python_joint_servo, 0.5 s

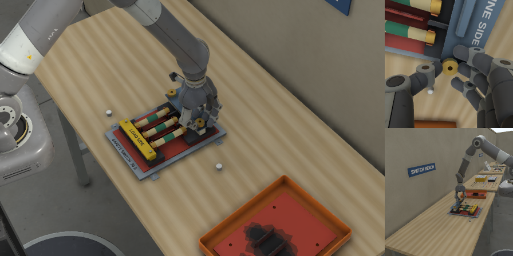R joints -12 45 -14 105 13 35 -48, 606 7 955, 4 2 -100, 93 36 5, 24, tips 0 -22 176, 30 15 177, 0 25 179, -30 15 177. Torso joints 910. Base. Camera 136 -1093 2293, 25 61 -75, 91 -42 -4
arm.servo_j([-0.206, 0.785, -0.252, 1.829, 0.233, 0.618, -0.836])
arm.gripper.move(0.024)
arm.move_thumb(0.000, -0.022, 0.176)
arm.move_index(0.030, 0.015, 0.177)
arm.move_middle(0.000, 0.025, 0.179)
arm.move_ring(-0.030, 0.015, 0.177)
torso.move(0.910)
base.move(0.000, 0.000, 0.000)

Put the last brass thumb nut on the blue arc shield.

arm.servo_j([-0.490, 0.885, -0.592, 1.806, 0.537, 0.766, 0.093])
arm.gripper.move(0.009)
arm.move_thumb(0.000, -0.015, 0.174)
arm.move_index(0.030, 0.016, 0.177)
arm.move_middle(0.000, 0.012, 0.175)
torso.move(0.909)
